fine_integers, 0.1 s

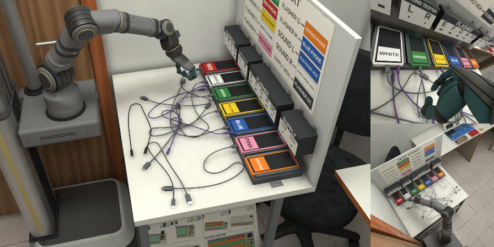R 525 4 912, -3 22 -97, 67 -72 -19, 7, tips 14 25 90, 15 54 91, 5 37 63. Base. Camera 253 -1234 1760, 16 74 -65, 97 -22 -1
52545,401,91178,-27256,-10445,-741,724,1435,2522,9016,1498,5360,9136,537,3652,6260,0,0,0

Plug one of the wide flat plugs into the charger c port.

51963,4216,88404,-26654,-14239,-1429,733,1437,2552,9059,1485,5384,9137,533,3691,6197,-2,-1,0
